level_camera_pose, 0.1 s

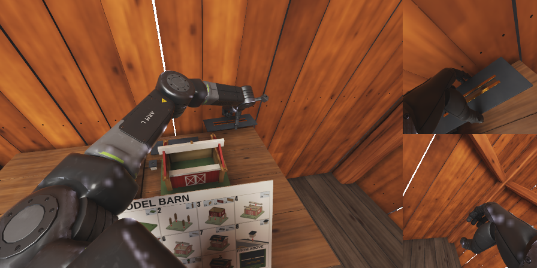R 539 146 41, 21 87 46, 37 -50 78, 40, tips 15 20 124, 21 74 125, 4 74 125, -12 75 122, -27 77 109. L 156 488 635, 0 100 0, 21 0 -98, 89, tips 15 3 125, 25 -101 126, 1 -101 126, -10 -40 66, -22 -39 60. Base. Head 35 42. Camera 1436, -1 67 74, 100 1 0
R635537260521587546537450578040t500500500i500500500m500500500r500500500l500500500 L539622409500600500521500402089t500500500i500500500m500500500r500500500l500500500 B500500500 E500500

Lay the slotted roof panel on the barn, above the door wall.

R635537260521586546537450578040i500499500 L538615408500600499516499401074t500478501i501510502m500510500l501500499 E499500
